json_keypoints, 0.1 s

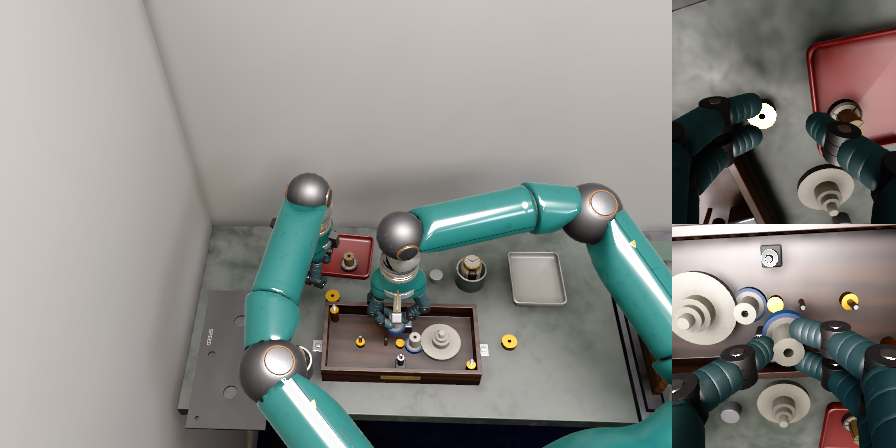R 490 68 905, -1 0 -100, 49 87 0, 9, tips 0 -14 145, 12 12 146, -12 13 147. L 661 132 880, 6 -6 -100, 67 -74 8, 27, tips 0 23 145, 12 -22 146, -12 -22 147. Base. Camera -27 391 1963, 56 -24 -79, -45 -89 -4
{"right": {"points": [491.0, 67.3, 1024.5, 482.6, 55.0, 904.5, 496.9, 80.6, 904.5], "thumb": [0.0, -13.9, 144.6], "index": [11.5, 11.6, 146.3], "middle": [-11.5, 13.4, 146.6]}, "left": {"points": [653.9, 139.2, 999.2, 676.3, 114.8, 881.5, 644.7, 149.9, 877.7], "thumb": [0.0, 22.8, 145.4], "index": [11.5, -21.7, 146.5], "middle": [-11.5, -21.6, 146.7]}, "base": [0.0, 0.0, 0.000]}

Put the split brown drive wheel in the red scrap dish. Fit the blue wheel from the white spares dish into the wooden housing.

{"right": {"points": [491.3, 82.1, 1008.5, 485.6, 74.3, 888.5, 495.4, 91.8, 888.6], "thumb": [0.0, -4.7, 140.7], "index": [11.5, 5.4, 144.2], "middle": [-11.5, 5.2, 143.1]}, "left": {"points": [636.8, 190.9, 1000.4, 650.0, 162.3, 882.1, 629.4, 205.4, 879.1], "thumb": [0.0, 22.8, 145.5], "index": [11.5, -21.8, 146.4], "middle": [-11.5, -21.5, 146.8]}, "base": [-0.1, 0.1, 0.000]}
